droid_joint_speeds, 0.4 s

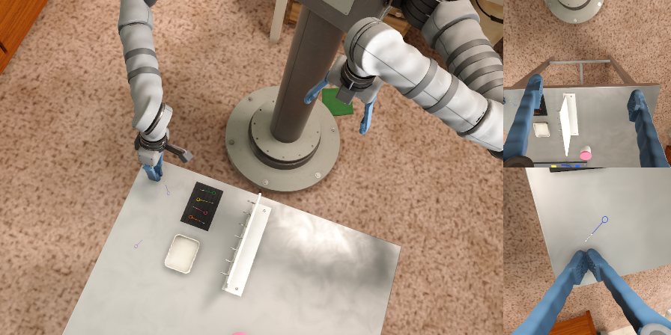R joints 69 23 -81 74 -141 87 -84, 656 -100 14, 22 8 -97, 91 34 23, 0. L joints 100 55 -72 130 -117 134 -144, 356 215 321, 0 0 -100, -11 99 0, 124. Camera 893 289 1243, -32 -15 -94, -59 80 8

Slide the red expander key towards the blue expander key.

[-0.02, 0.13, -0.02, 0.22, -0.02, 0.02, 0.08, 1.00, 0.00, 0.00, 0.00, 0.00, 0.00, 0.00, 0.00, 0.00]
